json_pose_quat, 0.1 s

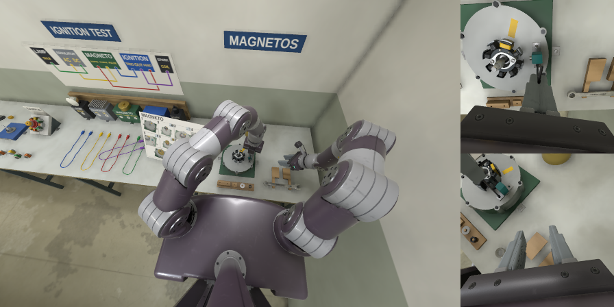R 428 -242 934, 39 48 -79, 76 -64 -1, 40. L 445 -63 935, -1 0 -100, -23 -97 0, 3. Base. Camera 8 5 1688, 49 6 -87, 11 -99 0
{"right": {"position": [0.428, -0.242, 0.934], "rotation": [0.143, -0.858, -0.397, -0.294], "gripper": 0.040}, "left": {"position": [0.445, -0.063, 0.935], "rotation": [0.001, 0.993, -0.118, -0.005], "gripper": 0.003}, "base": [0.000, 0.000, 0.000]}

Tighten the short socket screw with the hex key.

{"right": {"position": [0.428, -0.242, 0.933]}, "left": {"position": [0.446, -0.062, 0.938], "rotation": [0.000, 0.988, -0.153, -0.003], "gripper": 0.000}}
